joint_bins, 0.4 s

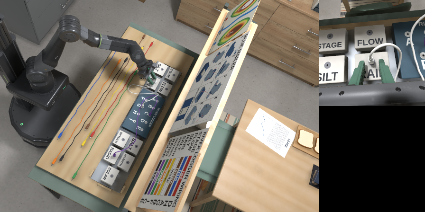R joints -32 37 72 -27 43 48, 690 240 76, 58 0 -82, -1 -100 0, 30. Torso joints 305. Base. Camera 859 -644 1667, -4 43 -90, 90 41 16

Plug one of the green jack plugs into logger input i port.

120 112 116 139 173 136 69 128 128 128 128
